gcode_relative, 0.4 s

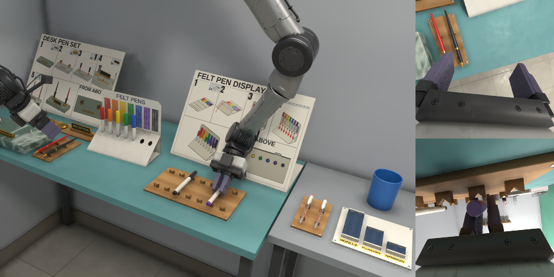R -18 -339 36, -74 21 -64, -27 -96 0, 12. L -6 190 149, 46 -38 -80, -64 -77 0, 94. Base. Camera -965 -429 689, 88 13 -46, 18 -98 7

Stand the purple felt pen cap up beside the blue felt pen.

T1 G91 G1 X11.7 Y36.0 Z50.9 A-2.3 B-14.6 C2.0 S0.0
